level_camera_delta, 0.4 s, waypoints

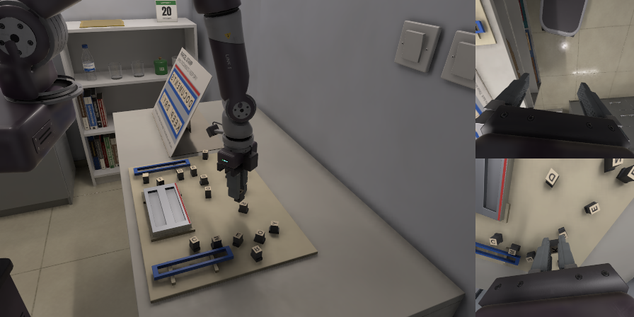R 7 477 650, 0 100 0, 58 0 82, 17. L -555 350 864, 0 100 0, -100 0 -9, 94. Base. Camera 1381, 1 51 86, 100 -2 0

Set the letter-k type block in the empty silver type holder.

R432500482500556501495 L500500500500500500500 B500500500
